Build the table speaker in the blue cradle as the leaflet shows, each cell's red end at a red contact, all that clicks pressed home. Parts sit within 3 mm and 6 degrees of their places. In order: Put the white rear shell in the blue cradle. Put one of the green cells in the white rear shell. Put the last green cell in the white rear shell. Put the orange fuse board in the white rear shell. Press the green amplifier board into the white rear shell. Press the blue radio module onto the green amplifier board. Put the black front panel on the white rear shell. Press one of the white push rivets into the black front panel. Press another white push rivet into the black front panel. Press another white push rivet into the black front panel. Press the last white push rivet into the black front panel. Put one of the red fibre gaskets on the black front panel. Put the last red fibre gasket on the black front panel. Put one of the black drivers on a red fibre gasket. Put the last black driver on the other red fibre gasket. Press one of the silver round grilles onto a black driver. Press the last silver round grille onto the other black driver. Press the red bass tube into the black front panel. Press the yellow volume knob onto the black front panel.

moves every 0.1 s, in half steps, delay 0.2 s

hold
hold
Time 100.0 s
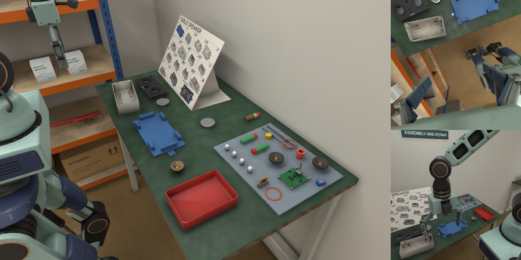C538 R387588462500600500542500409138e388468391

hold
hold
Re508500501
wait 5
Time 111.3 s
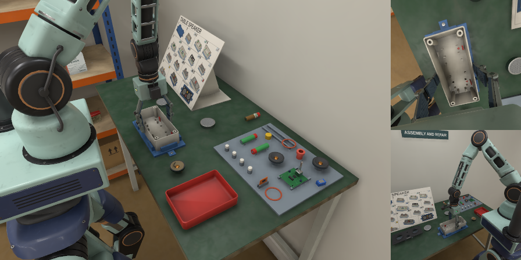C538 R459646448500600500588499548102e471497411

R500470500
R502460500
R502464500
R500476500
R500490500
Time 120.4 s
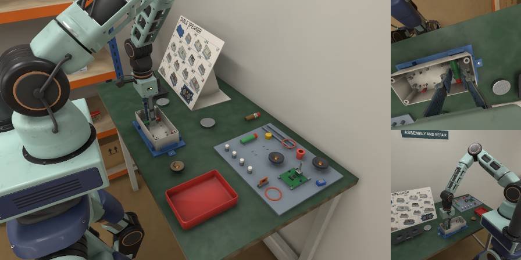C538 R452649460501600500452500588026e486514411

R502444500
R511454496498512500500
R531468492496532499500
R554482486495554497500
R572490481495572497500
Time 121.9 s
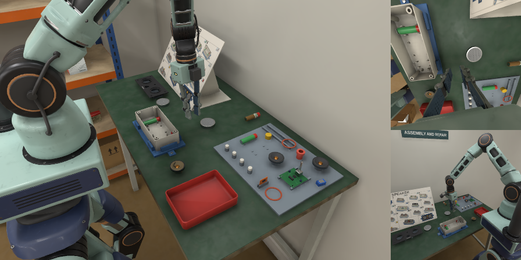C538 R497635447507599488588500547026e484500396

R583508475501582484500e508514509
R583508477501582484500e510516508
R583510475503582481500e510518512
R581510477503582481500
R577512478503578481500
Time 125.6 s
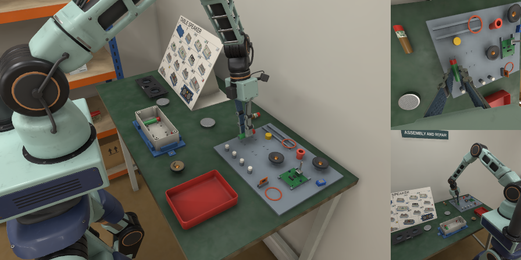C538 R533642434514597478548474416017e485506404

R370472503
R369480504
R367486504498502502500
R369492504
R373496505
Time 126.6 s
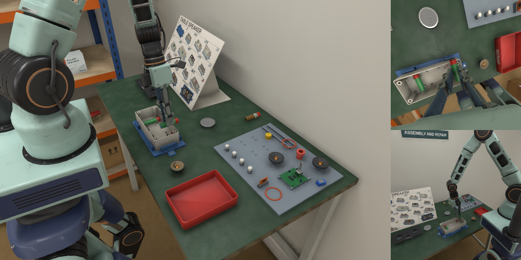C538 R468633436513596477546473416017e454488413

Re502500500
hold
hold
hold
R500528502
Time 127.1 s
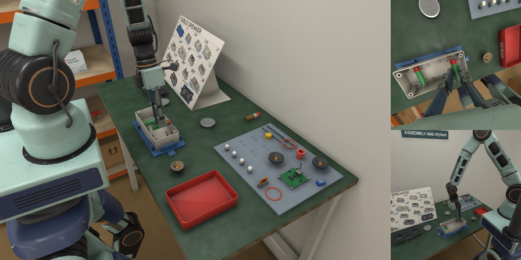C538 R465634437512597477546474415017e454489413

R500554502
R500556502
R500546502
R500536500
R500526500
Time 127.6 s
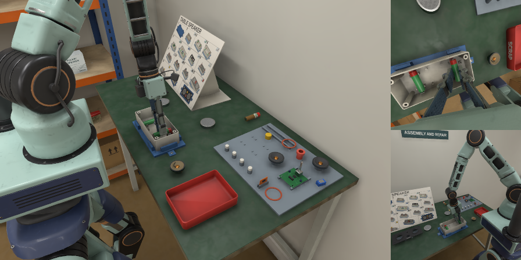C538 R465646437512596476546473415017e456496422

R498512500
hold
R500504500
hold
R500504500502500500510
R500504500502500500506
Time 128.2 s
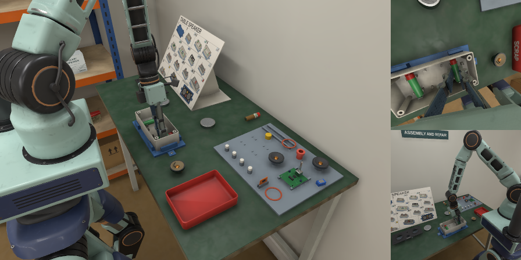C538 R465649437512596477547474416017e455498424

hold
hold
R502498498
R502474498
R502448498
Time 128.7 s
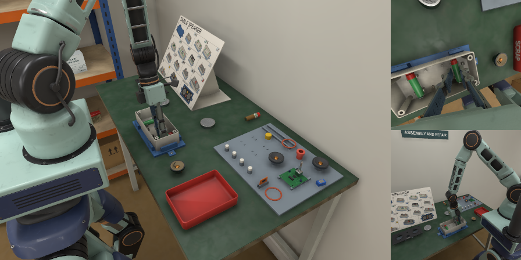C538 R465649437513597477547474415023e455498424

R502442498
R507450495
R533462480502500502500e518472452
R561474458505500503500e534476441
R586484439507500505500
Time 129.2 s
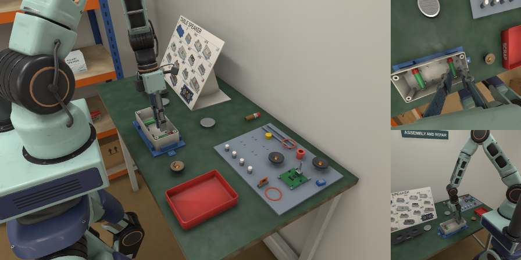C538 R468636435512597478547475415023e455489413

R601490431507500505500
R607494430509500504500
R605498428509500504500
R606500426509500502500
R605502430509500502500
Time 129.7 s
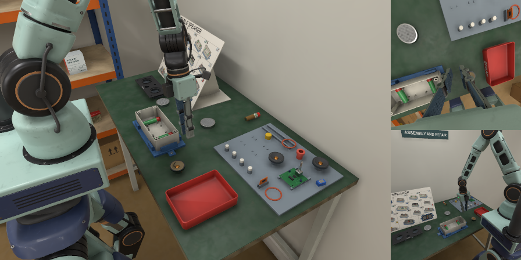C538 R494633417507599486548484414023e469485393

R607504430507500503500
R605506428507500505500
R606506426509500504500
R603508428509500502500e549536412
R598512433509500502500
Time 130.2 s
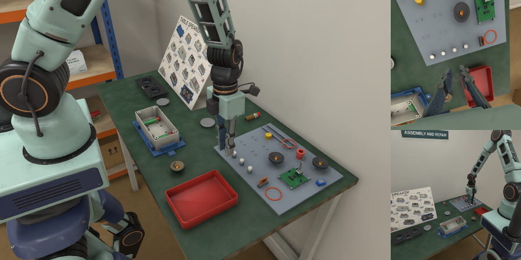C538 R523634396503600494548493412023e483491371

R588516439507500503500
R567518453504500501500
R540516474504500499500
R516508489
R504502497
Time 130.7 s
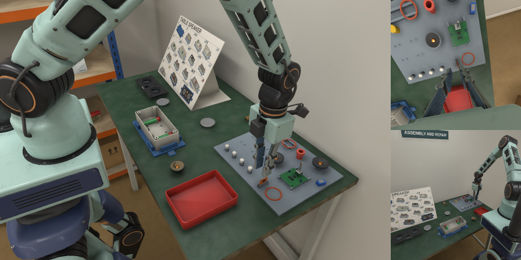C538 R543638382500600500548500412023e493502354

hold
hold
hold
R498516498500496500489
R498532498498494500500
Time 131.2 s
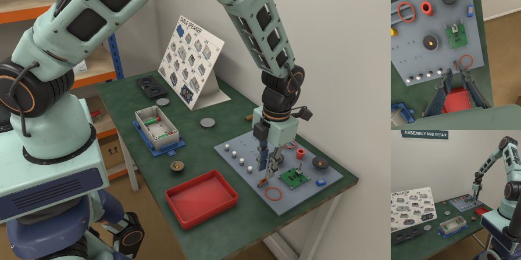C538 R543639382500600500548500412023e493502354

R498536498
R498528500
hold
R502504500
hold
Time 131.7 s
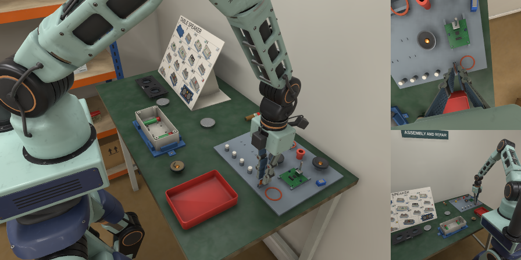C538 R543646381500600499550499414012e497506356

hold
R498500500500500500488
hold
hold
hold
hold
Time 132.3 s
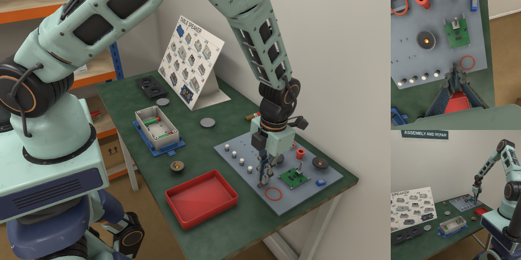C538 R543646382500600499550499414001e497506356

hold
R500496500
R500480502
R497464505
R473454517
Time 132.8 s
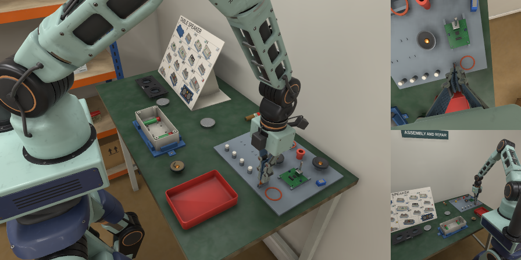C538 R543644382500600499550499414000e496505356

R445450532
R422458549
R408468562498500500500
R400478563
R396482566e455462545
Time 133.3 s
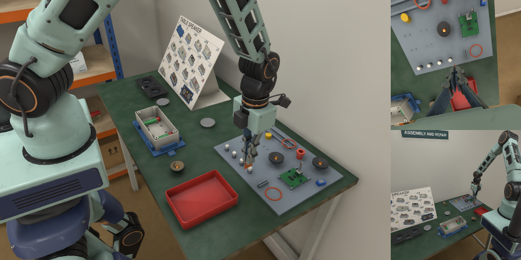C538 R527633392501600499550498414000e485492363

R398486565500502502500e457470544
R398488565e458472548
R398492565498502500500e459478552
R398496563
R398498563
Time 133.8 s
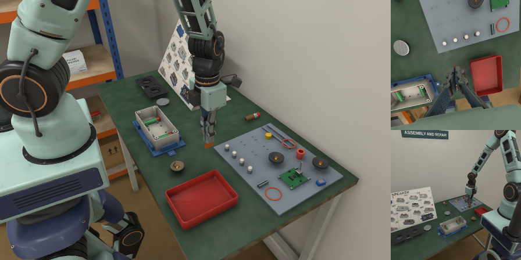C538 R499629410502600498549497413000e472482377

R398500565
R405504560498502502500
R414508554
R440510539500500500500
R464512523
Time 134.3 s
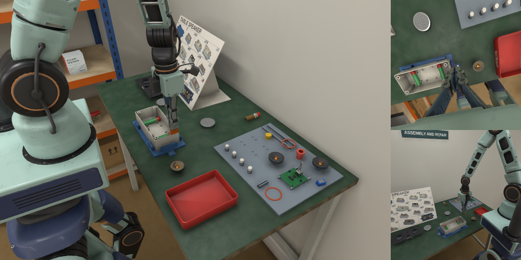C538 R473629427502600496548495412000e460481393

R483508509
hold
hold
hold
hold
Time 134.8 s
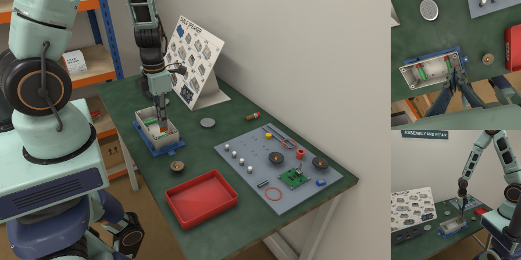C538 R468631430502600496548496413000e459481397

R500520502
R501538504
R503544504
R502540502
R500530500
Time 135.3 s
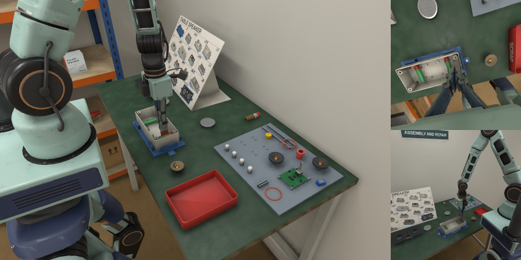C538 R468638431502600496548496413000e461485403

R498524500
R500520500
R500518500
R500510500
hold
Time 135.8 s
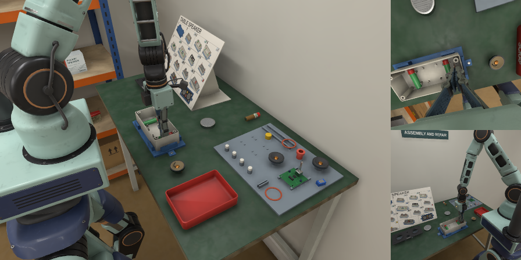C538 R468644431502600496548496413000e461490410

hold
R500502500500500502510
hold
R500490500500500500504
R501468496
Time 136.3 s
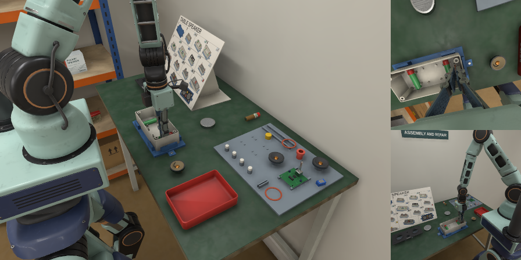C538 R468644431502600497548497413014e462490410

R508450497
R515450493
R538462485
R572472473
R599478462e548498430
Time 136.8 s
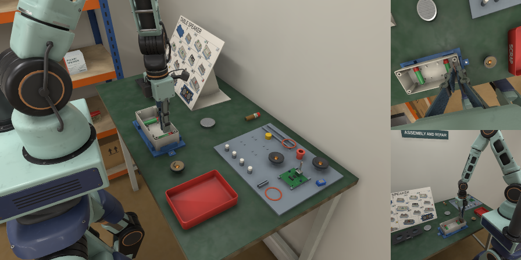C538 R472634429502600497548496413008e462483398

R610484457502500502500
R614488455
R614492455
R616494454
R618496456
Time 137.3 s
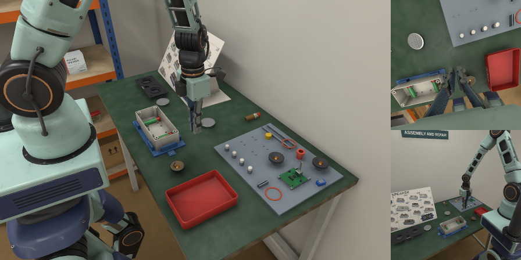C538 R501629418501600498549498413008e475485380

R614498457
R614498455502500498500
R614500455
R616500454
R618504456500498500500
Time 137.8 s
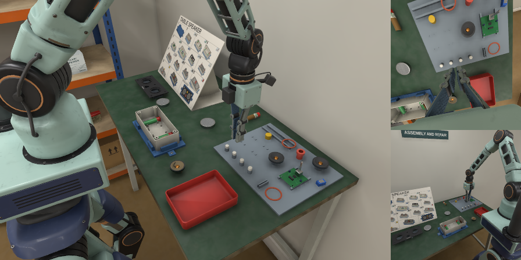C538 R533629405500600499549499413008e487494368

R616506454
R610508455e543560470
R603508461502500498500
R584512468
R557514479
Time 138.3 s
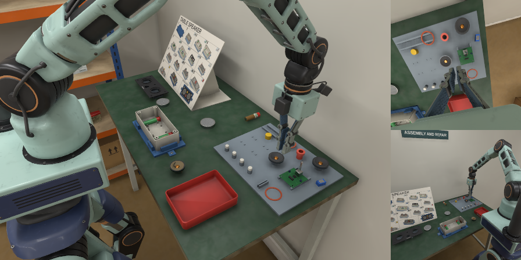C538 R563630393499600500549500413008e500510359

R531510490
R512504498
hold
R498500500
hold
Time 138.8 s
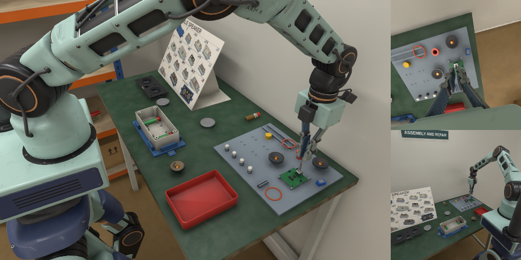C538 R571632390500600500550500413008e503516359

hold
hold
R500520500500500500523
R498542498
R498556498
R500558498
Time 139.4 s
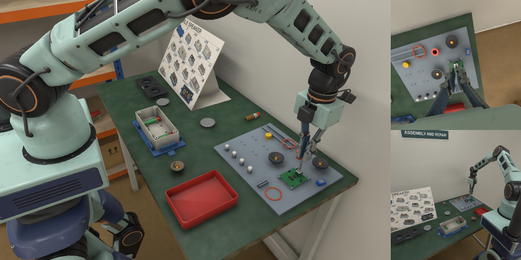C538 R571635389500600500549500413012e504518359

R500548500
R500534500
R500518500
hold
hold
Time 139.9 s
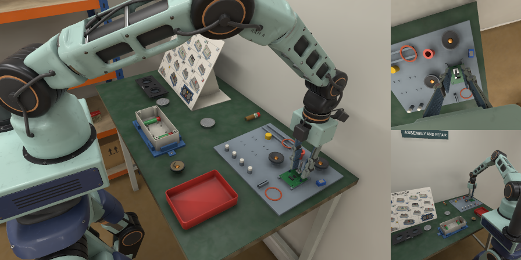C538 R571648389500600500549500413031e507525360

R500502500500500500490
R500502500500500500490
R500502500500500500490
R500502500500500500479
hold
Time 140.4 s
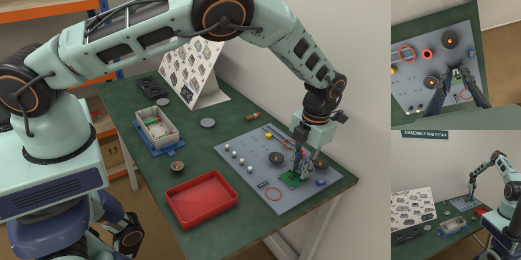C538 R571648389500600500549500413020e507525360

hold
hold
hold
R496490501
R489472506
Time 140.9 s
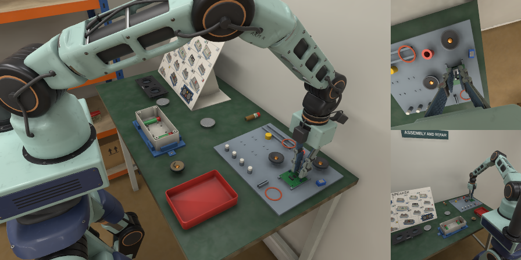C538 R571648389500600500550500413015e507525360

R467458518
R434454537
R408460553
R397470558e462434523
R393478558
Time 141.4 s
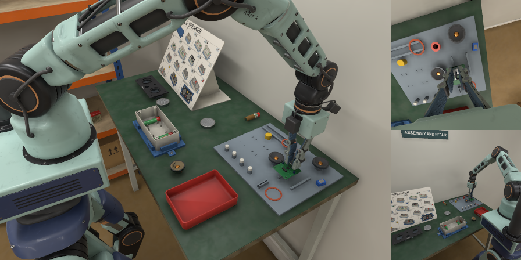C538 R561639395501600500549499413015e500511363

R393482558
R393486560
R395488560
R393490560
R393492558
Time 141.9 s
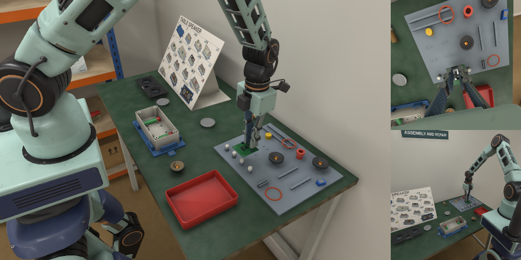C538 R531634411501600500549499413015e488496374

R389494561500502502500
R391494561e461480544
R393496558e461484544
R393498558
R393498560500500502500
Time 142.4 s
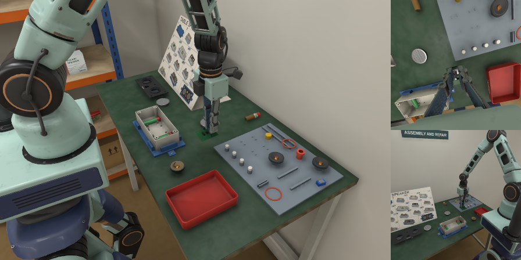C538 R502632428501600500548499413015e476488387

R389500561
R395502558
R402506555500500502500
R420510543
R445512531
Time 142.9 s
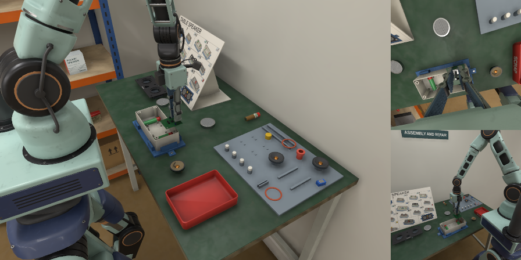C538 R473632444501600500549499413015e463486402

R472508515
hold
R498500500
R500500500
hold
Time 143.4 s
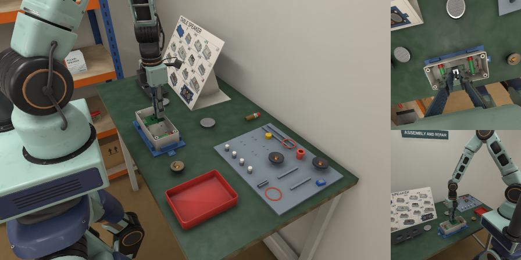C538 R463634450500600500548500412015e460487407

hold
R502522502
R505544503
R503552504500502498500
R500544502502502498500
R500536500
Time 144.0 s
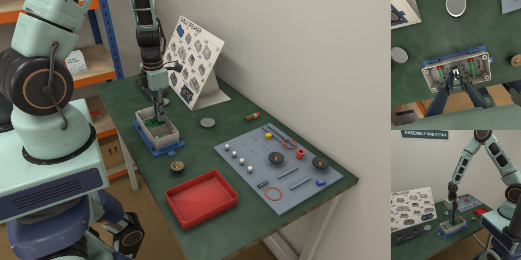C538 R463640450500600499548500412015e461492413

R500528500
R500524500
R500524500
R500524500
hold
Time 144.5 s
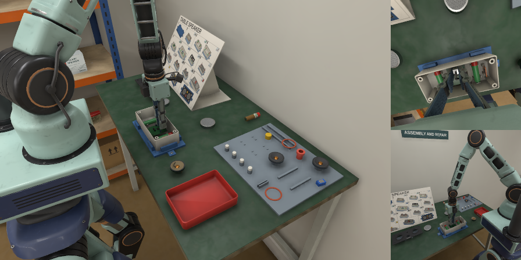C538 R463647451501600500548500412015e461496418

hold
R500512500
R500502500
R500496500
R500492500e512498490
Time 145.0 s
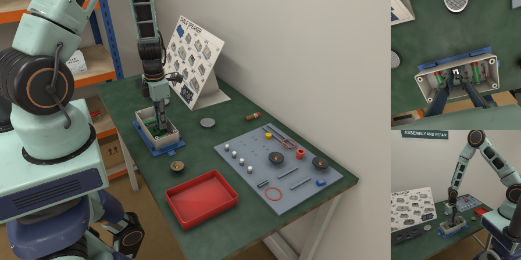C538 R463647451501600500548500412015e460496418

Re512498490
hold
hold
hold
hold
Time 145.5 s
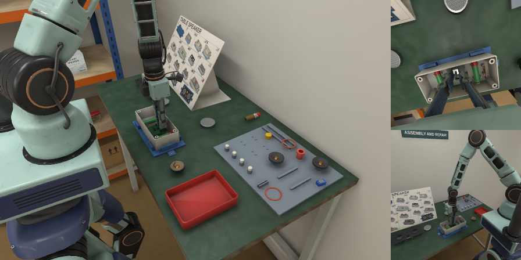C538 R463646451501600500548500412015e462495416

R500502500
R498506500
R498506500
R500502500
hold
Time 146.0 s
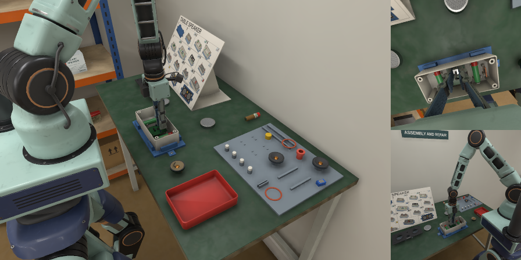C538 R463647451501600500548500412015e461496417

hold
hold
hold
hold
R500502500498500502519
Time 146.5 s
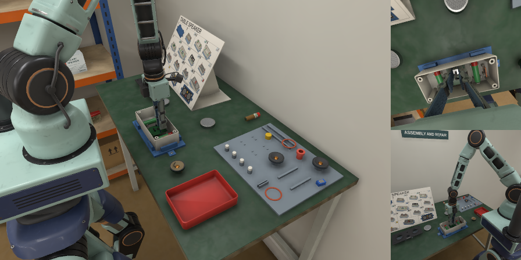C538 R463647451501600500548500412015e461496417

hold
R500502500500500500500
hold
hold
hold
R500490498
